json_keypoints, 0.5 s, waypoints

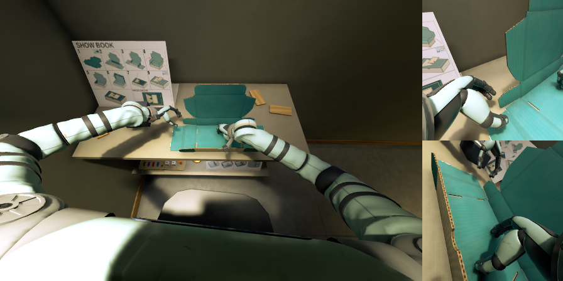R 443 -14 18, 0 0 -100, 81 58 0, 61, tips 12 3 104, 17 76 105, 3 76 105. L 495 211 60, -5 -57 -82, -100 8 0, 45, tips 13 -11 104, 17 -68 106, 3 -68 105. Base. Head 6 56. Camera 110 8 602, 47 5 -88, 10 -100 -1
{"right": {"points": [442.8, -14.1, 138.2, 409.8, -37.3, 18.2, 475.3, 9.5, 18.1], "thumb": [12.4, 2.8, 104.2], "index": [17.4, 75.9, 105.3], "middle": [3.0, 75.9, 105.3]}, "left": {"points": [501.6, 278.9, 158.8, 463.2, 213.2, 60.5, 527.7, 207.8, 60.2], "thumb": [12.9, -10.7, 104.5], "index": [17.3, -68.4, 105.7], "middle": [3.4, -67.7, 105.3]}, "base": [0.0, 0.0, 0.000], "head": [0.097, 0.982]}

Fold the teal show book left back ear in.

{"right": {"points": [441.6, -14.4, 123.9, 408.9, -37.4, 3.8, 474.5, 9.4, 4.0], "thumb": [12.5, 3.4, 104.2], "index": [17.3, 76.4, 104.9], "middle": [3.0, 76.1, 105.4]}, "left": {"points": [501.1, 278.9, 159.0, 462.4, 213.2, 60.7, 527.6, 207.8, 60.4], "thumb": [13.0, -10.4, 104.5], "middle": [3.4, -67.9, 105.4]}, "base": [0.1, 0.1, 0.000]}
